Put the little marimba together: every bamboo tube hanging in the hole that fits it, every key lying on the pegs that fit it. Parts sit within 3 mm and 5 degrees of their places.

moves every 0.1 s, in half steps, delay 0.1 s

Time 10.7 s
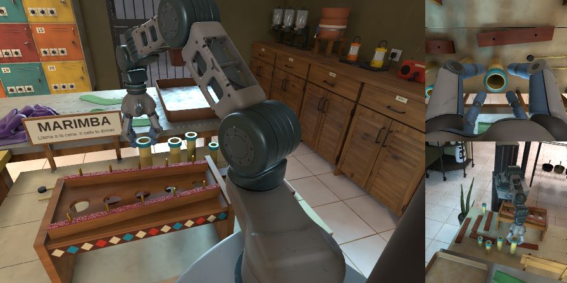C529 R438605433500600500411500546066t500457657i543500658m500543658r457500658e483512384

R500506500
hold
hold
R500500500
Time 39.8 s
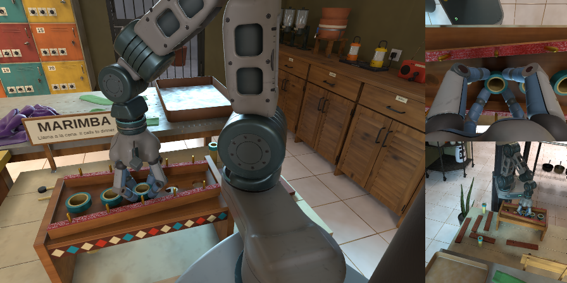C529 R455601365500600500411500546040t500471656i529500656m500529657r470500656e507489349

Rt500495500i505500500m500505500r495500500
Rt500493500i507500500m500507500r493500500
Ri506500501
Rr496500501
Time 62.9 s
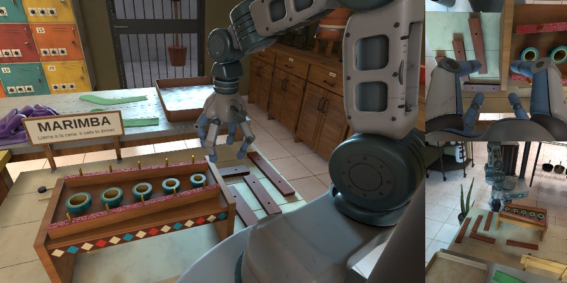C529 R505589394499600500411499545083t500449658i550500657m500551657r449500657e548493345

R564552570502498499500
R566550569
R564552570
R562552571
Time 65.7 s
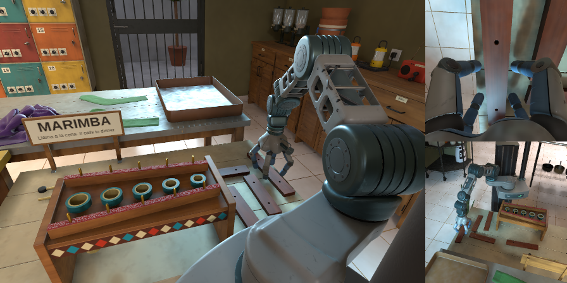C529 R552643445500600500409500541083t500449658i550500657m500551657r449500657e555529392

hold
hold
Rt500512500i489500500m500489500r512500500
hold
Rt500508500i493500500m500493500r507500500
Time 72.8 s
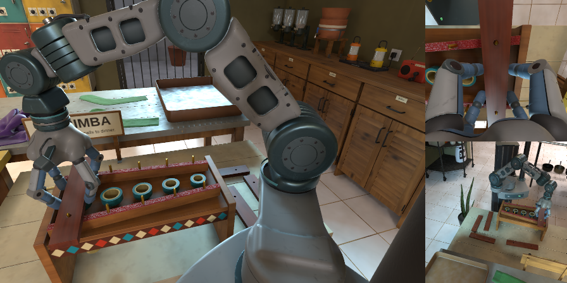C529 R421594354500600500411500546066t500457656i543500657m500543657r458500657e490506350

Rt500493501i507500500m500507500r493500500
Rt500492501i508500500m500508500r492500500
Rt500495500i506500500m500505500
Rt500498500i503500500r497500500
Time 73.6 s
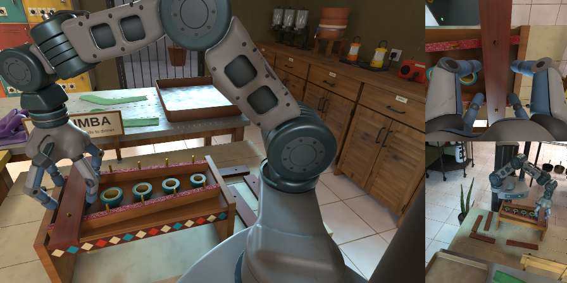C529 R421592354500600500412500547083t500449657i551500657m500551657r449500657e490506350

R505452526500520500500
R506458543500528500500
R507470556500534500500
R508480562500538500500
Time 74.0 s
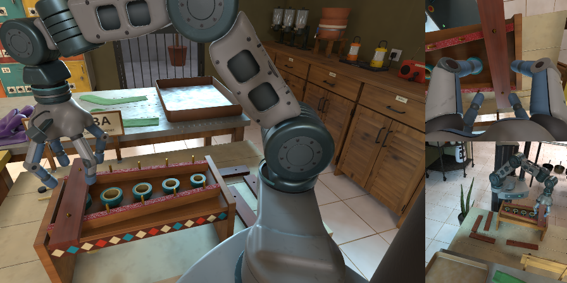C529 R423583361500600500420500560083t500449657i551500658m500551657r449500657e493503352

R509490566500538500500
R509498566500540500500
R509502566500540500500
R509504566500540500500e502514525
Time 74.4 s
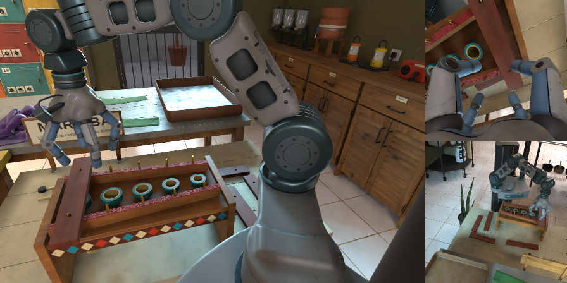C529 R424581374500600500440500580083t500449657i551500658m500551657r449500657e494504357

R510508568500538500500
R512512567500538500500
R508516564500538500500
R507522560502540499500
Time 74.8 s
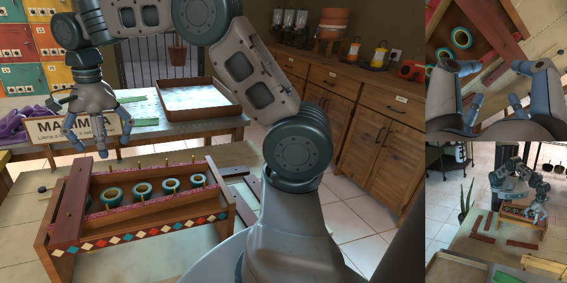C529 R427583388500600500465500594083t500449657i551500658m500551657r449500657e493506363

R508530558503540501500
R508540553501540502500
R510546548500540500500
R507552541500538500500
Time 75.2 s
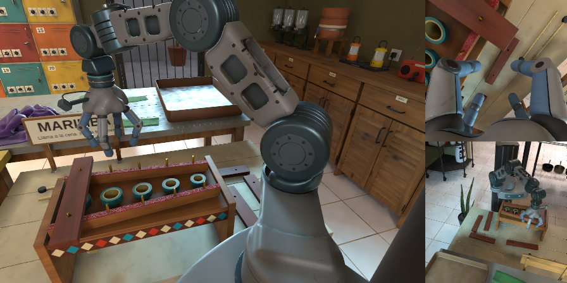C529 R428590400500600500493500600083t500449657i551500658m500551657r449500657e492509368

R503558531500538500500
R504560524500538500500e492528517
R504562518503538501500e490532513
R502564514503534501500
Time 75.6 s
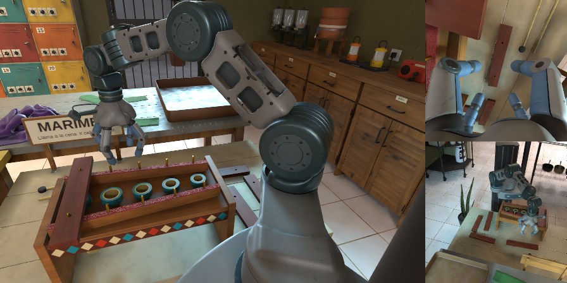C529 R429602406500600500521500598083t500449657i551500658m500551657r449500657e490515373

R501566508501526502500
R502568504500516500500
R501566502500508500500
R500566500
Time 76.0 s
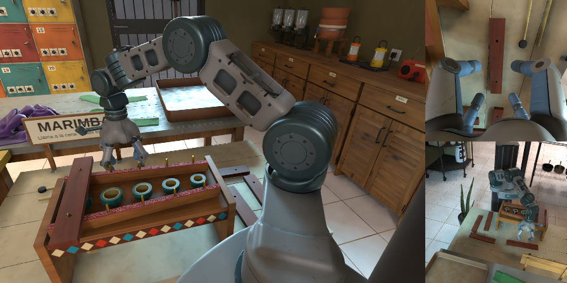C529 R430615408501600500537500593083t500449657i551500658m500551657r449500657e487520375

R500564500
R500560500
R500550500
R500538500
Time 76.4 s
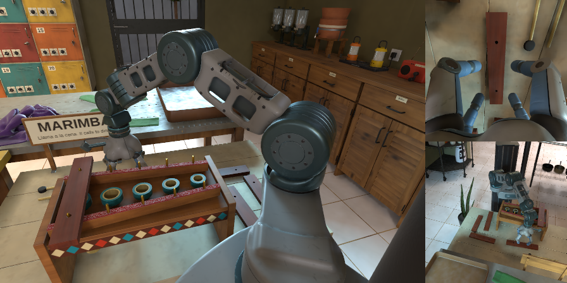C529 R430628408500600500538500593083t500449657i551500658m500551657r449500657e484526377

R500522500
R502510499
hold
hold
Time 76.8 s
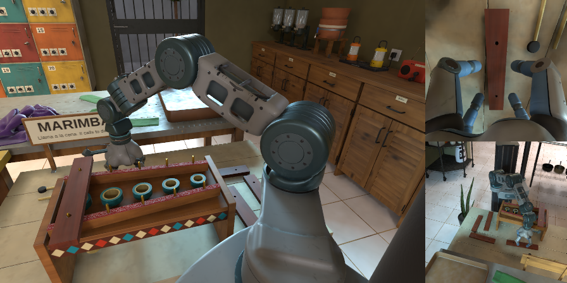C529 R430633408500600500537500593083t500449657i551500658m500551657r449500657e482529378

hold
R498524501
R498548501e491530504
R499552498e491532504
R499538498e495524502
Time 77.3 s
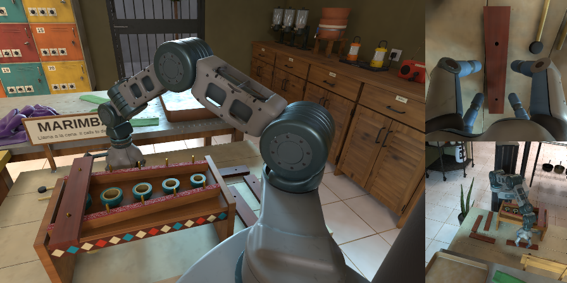C529 R429638408500600500537500593083t500449657i551500658m500551657r449500657e481532378

R500522500e496512502
R501518502e499512503
R500508500
hold
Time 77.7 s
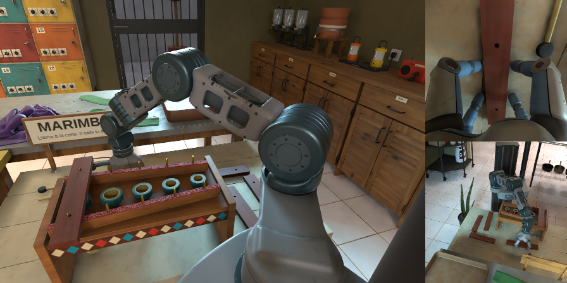C529 R429644408500600500537500593083t500449657i551500658m500551657r449500657e480536379

hold
R500500500
Ri501500500
Rt500512500i488500500m500489500r511500500
hold
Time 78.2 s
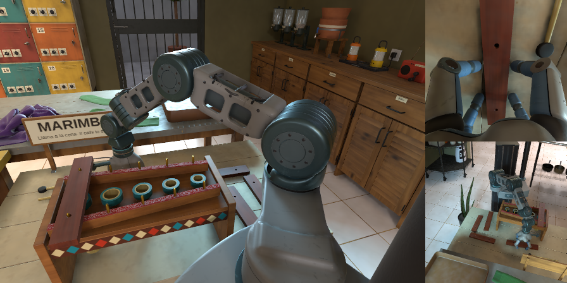C529 R430644408500600500537500593083t500449657i551500658m500551657r449500657e480536379

Rt500510500m500489500r511500500
Rt500502499i494500498m500495499r505500499
Rt500506498i487500496m500488497r511500497
Rt500510497i481500494m500483495r517500495
R500494500t500510497
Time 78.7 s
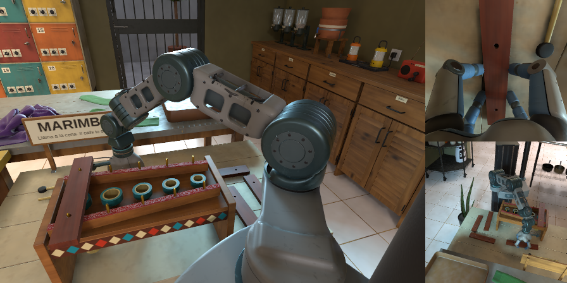C529 R430644408500600500537500593065t500458657i542500657m500542657r458500657e480536379

R500484500t500510497i484500495
R500466500
R500452500
R498440501
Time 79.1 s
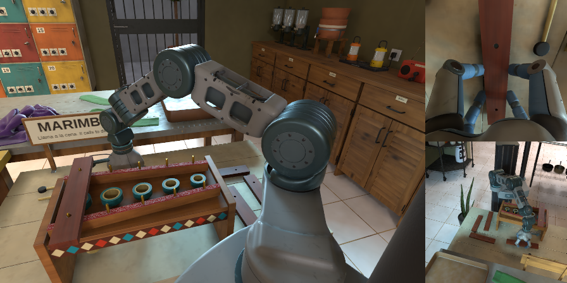C529 R430639408500600500537500593064t500459657i541500657m500542657r459500657e481534378

R500434500
R500428500
R500428500500502500500
R500428500e519470489
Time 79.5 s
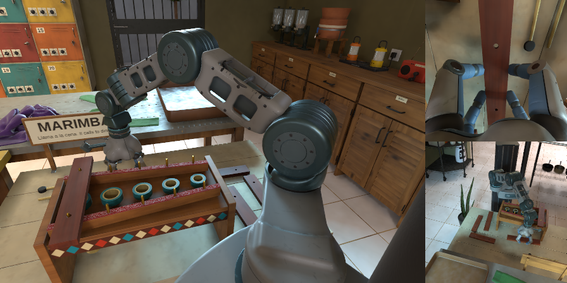C529 R430626408500600500537500593064t500459657i541500657m500542657r459500657e484526377

R500430500
R500428500
R498428501
R500430500500498500500
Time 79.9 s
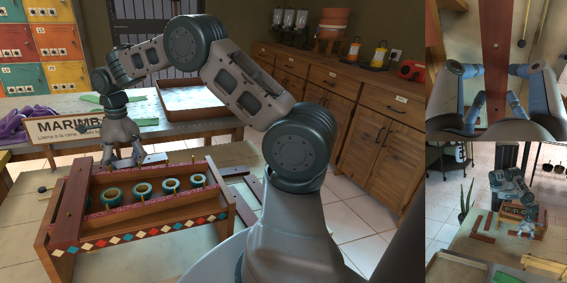C529 R430611408500600500538500592064t500459657i541500657m500542657r459500657e488520375

R500430500
R500430500500494500500
R500430500499488498500
R500430500499480498500
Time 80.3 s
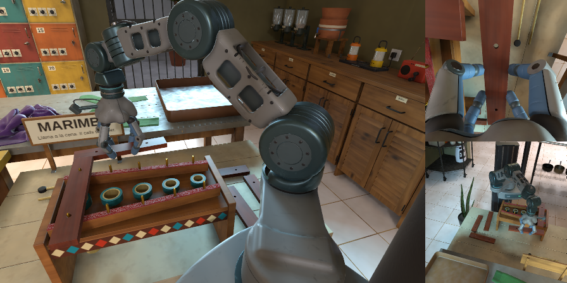C529 R430596408500600500535500594064t500459657i541500657m500542657r459500657e490514373

R500428500500472500500e507490497
R500428500500466500500e505492498
R502430499500464500500e503486497
R500436489500462500500i484499495r516499495
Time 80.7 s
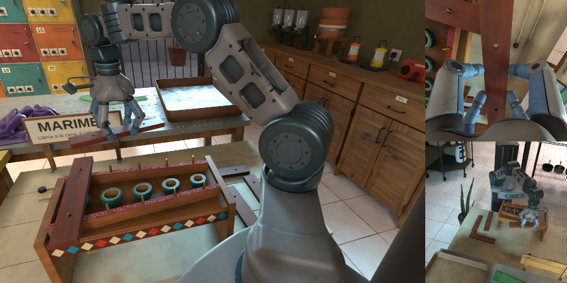C529 R430582408500600500515500599064t500459657i541500657m500542657r459500657e492511372

R503442472500462500500i484499495r516499495
R508460455500460500500i485499495r516499495
R511484441500460500500i485499495m500484495r516499495
R512502433499462498500i485498495r515498495
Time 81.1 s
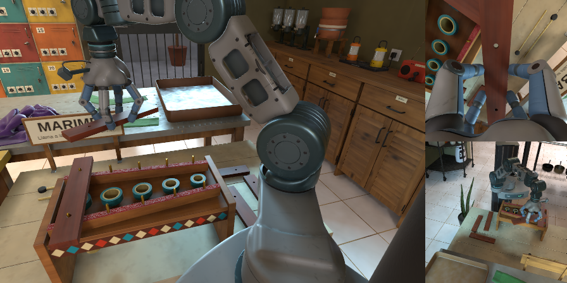C529 R431572401499600500486500599064t500459657i541500657m500542657r459500657e495506369

R514510433499462498500i484498495r515498495
R511512432500462500500i485498495r515498495
R511512432500462500500i485498496r515498495
R513510431500460500500i485498496r515498495
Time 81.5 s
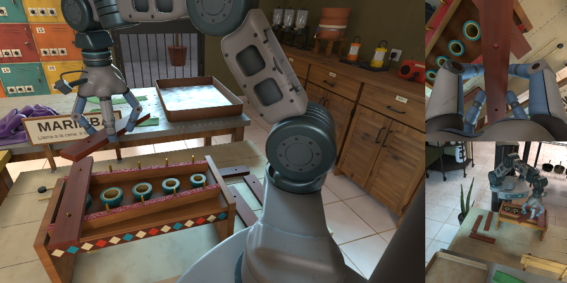C529 R433574387500600501460499592064t500459657i541500657m500542657r459500657e500502362

R514510433499460498500i485498496r515498495
R512510433497462499500i485498495r515498495
R512512433498462501500i484498495r515498495
R512516433500460500500i484498496r515498496
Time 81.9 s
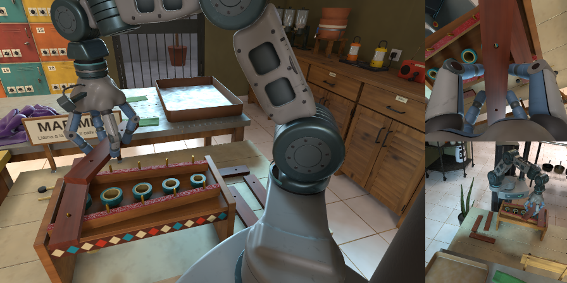C529 R436576373500600500436500577064t500459657i542500657m500542657r459500656e504500356

R513522435500460500500i485498496r515498496
R510530448499464498500i485498496r515498496e507504482
R507538466497466499500i485498495r516498495
R504536483498472501500i485498495r516498495
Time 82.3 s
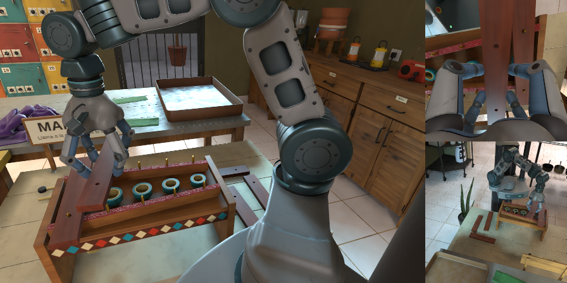C529 R438582361500600500417500556064t500459657i542500657m500542657r459500657e507498351

R500528496500482500500i485498496r516498496
R500518500500492500500i485498496r516498495
Ri485498496r516498495
Ri485497496r516497495
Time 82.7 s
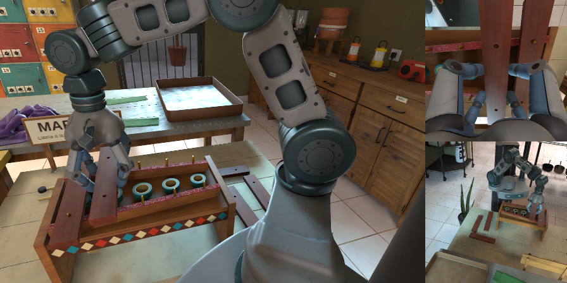C529 R438587360500600500411500546064t500459657i542500657m500542657r459500657e506500350

R500498500500500500500i485497496r516497496
R500498500i485497496r516497496
Ri485497496r516497496
R500504500i485497496r516497495
R500510500i485497496r516497495
R500514500i485497496r516497495
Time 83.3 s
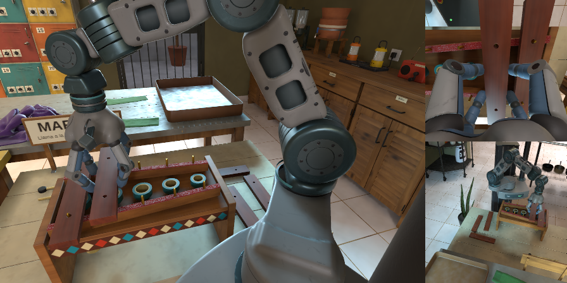C529 R438588360500600500411500546064t500459657i542500657m500542657r459500657e506500350

R500516500i485497496r516497495
R500516500i485497496r516497495
R502518499i485497496r516497495
R502516499i485497496r516497495
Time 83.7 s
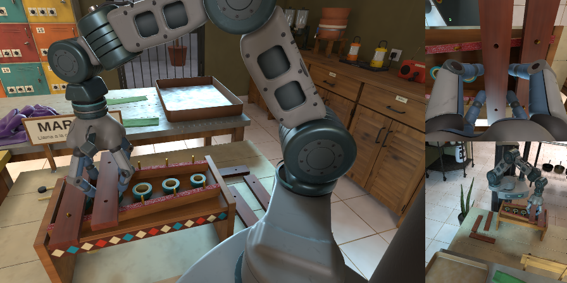C529 R438591360500600500411500546064t500459657i542500657m500542657r459500657e505500351

R500514500i485497496r516497495
R500508500i485497496r516497495
R500506500i485497496r516497495
Ri485497496r516497495
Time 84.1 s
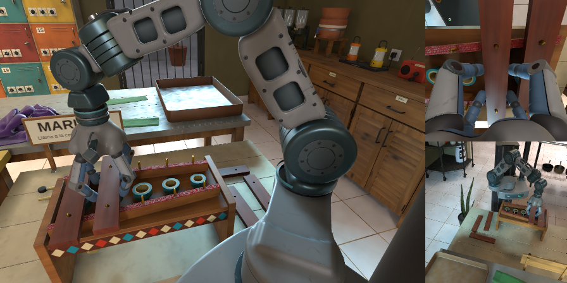C529 R438594360500600500411500546064t500459657i542500657m500542657r459500657e504501351

Ri485497496r516497495
Ri485497496r516497495
Ri485497496r516497495
Ri485497496r516497495
Rt500505499i492498498m500492498r508498498
Rt500500501i501500500m500501500r499500500
Rt500498500i502500500m500502500r498500500
Rt500496500i504500500m500504500r496500500
Rt500492499i507500500m500507500r492500500
Rt500492500i508500500m500508500r491500500
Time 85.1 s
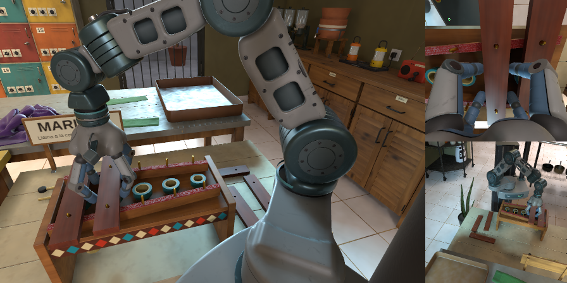C529 R438594360500600500411500546070t500455657i545500657m500545657r455500657e504501351

Ri506500500m500506500r494500500
Rt500498501i502500501m500502501r498500501
R501488502
R501466502
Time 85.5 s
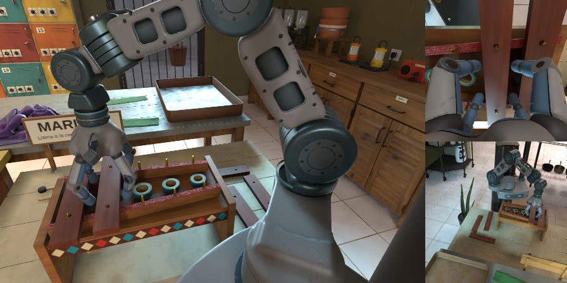C529 R438594360500600500411500546083t500448657i551500657m500551657r449500657e504501351

R516446506
R544436516502498499500
R573444527
R594464535500498500500
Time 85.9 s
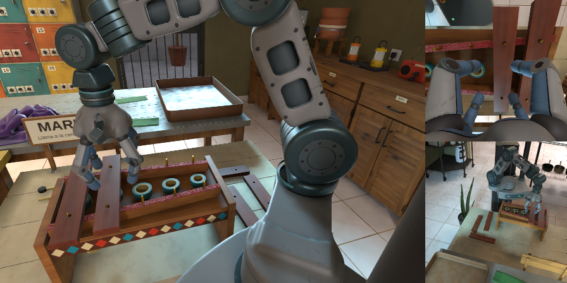C529 R444583362500600501411499545083t500449658i551500658m500551658r449500658e510498350

R602484538
R605496539499498498500
R607502540499498498500
R607504540499498498500
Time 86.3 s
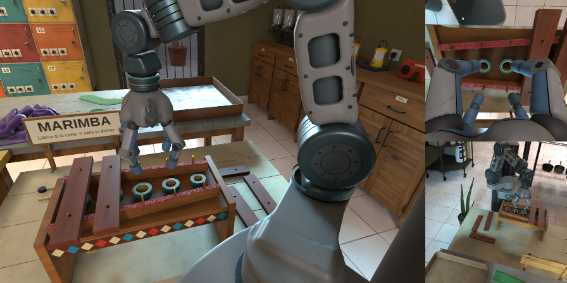C529 R465580370499600500410499544083t500449658i551500658m500551658r449500658e528493348

R607506540500498500500
R605508541
R605508541501498497500
R605508541
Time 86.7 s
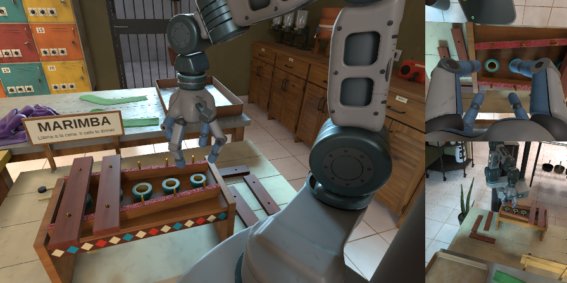C529 R487582378499600500410499543083t500449658i551500658m500551658r449500658e544491343

R605516539499498498500
R602528538499498498500
R594546535
R584564531502498499500
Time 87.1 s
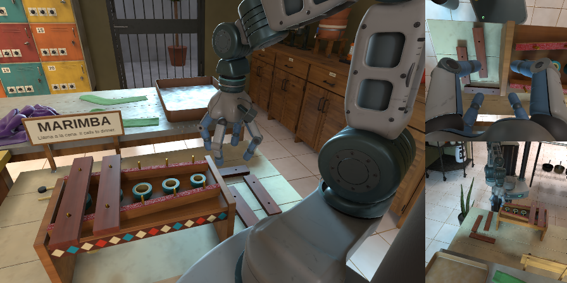C529 R509586386499600500409500541083t500449658i551500658m500551658r449500658e553490338

R568580525502496499500e495512519
R550594519
R530606513
R514610507500498500500
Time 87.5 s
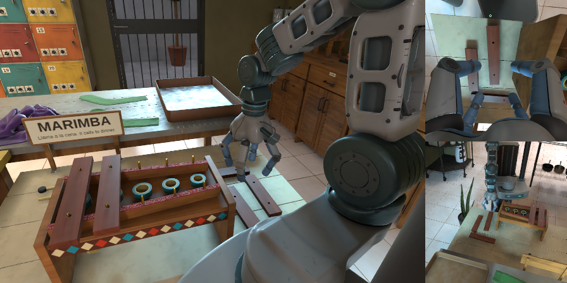C529 R522604391500600500408500539083t500449658i551500658m500551658r449500658e552492342

R505608502
R500600500502498499500
R499584498
R497564499
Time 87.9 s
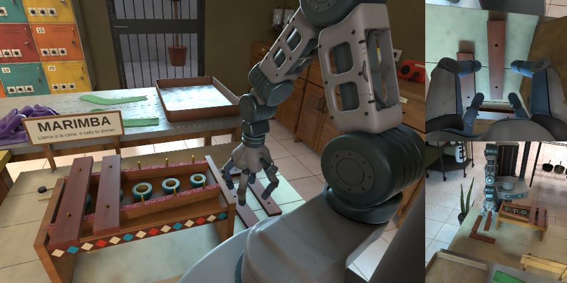C529 R523625391500600499407500538083t500449658i551500658m500551658r449500658e544498358

R498540501
R498518501
hold
hold
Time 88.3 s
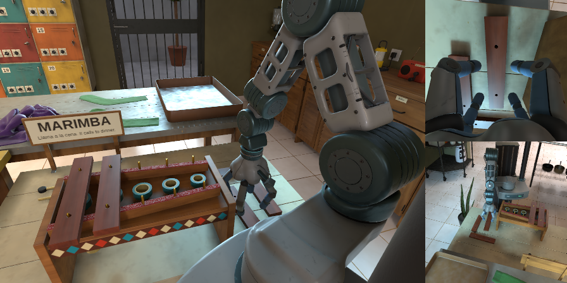C529 R523633391500600500408500538083t500449658i551500658m500551658r449500658e539502365

hold
R500524500e483508527
R500548500e475526542
R498552501
